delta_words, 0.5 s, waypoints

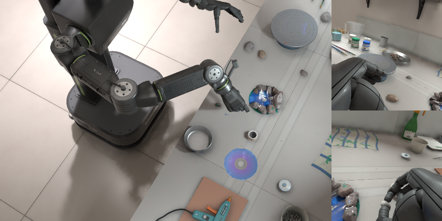R 193 1419 701, 40 89 19, 41 1 -91, 2, tips 15 29 90, 16 49 91, 5 37 54, -8 35 48, -18 34 44. L 156 1356 1001, 36 55 -75, -92 10 -37, 81, tips 13 10 103, 18 -89 104, 3 -89 105, -11 -90 102, -24 -88 86. Camera 1494, -5 90 43, 100 6 0

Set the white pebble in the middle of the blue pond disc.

R right 69 down 19 away 47 cw 1 tipright 1 close 2t500503499i501495498m500500500r500499501l500500500 L right 0 tipaway 0
